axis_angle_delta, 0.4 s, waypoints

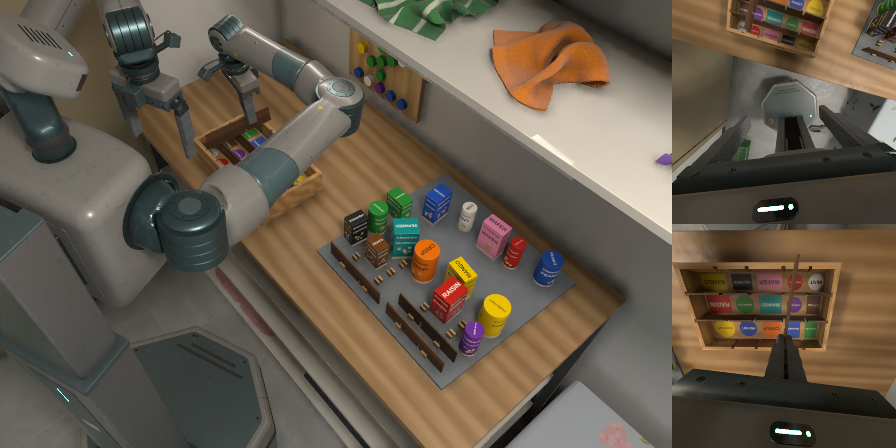R 604 27 145, 8 -6 -100, 52 85 -1, 3. L 284 12 339, 0 0 -100, 0 -100 0, 128. Base. Camera -333 -711 1177, 55 28 -79, 46 -89 0

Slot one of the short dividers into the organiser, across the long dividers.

right position: 2.2 4.6 -1.1; rotation: 0.03 -0.13 0.99 8.0; gripper: 0.0
left position: 0.0 0.0 0.0; rotation: -0.91 -0.39 -0.09 0.1
base: 0.0 0.0 0.0
